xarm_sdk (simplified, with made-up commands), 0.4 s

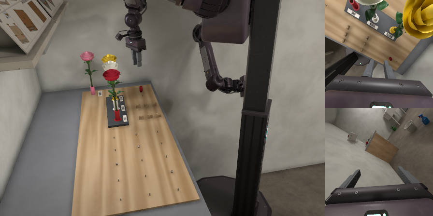R -102 -291 884, -82 -55 -18, -21 57 -79, 110. L 454 68 1085, 0 0 -100, 86 -51 0, 28. Base. Camera -217 1272 1552, 37 -81 -46, -92 -40 -4
right.set_servo_cartesian([-102.2, -291.0, 883.5, -102.6, -35.9, 131.1])
right.set_gripper_position(850)
left.set_servo_cartesian([454.4, 68.5, 1084.8, -179.9, 0.3, 59.2])
left.set_gripper_position(216)
base.move(0.0, 0.0, 0.0)

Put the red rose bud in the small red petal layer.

right.set_servo_cartesian([-101.8, -291.3, 883.4, -102.5, -35.9, 131.1])
left.set_servo_cartesian([473.1, 3.7, 1009.9, -180.0, 0.4, 59.2])
base.move(-0.1, -0.1, 0.0)
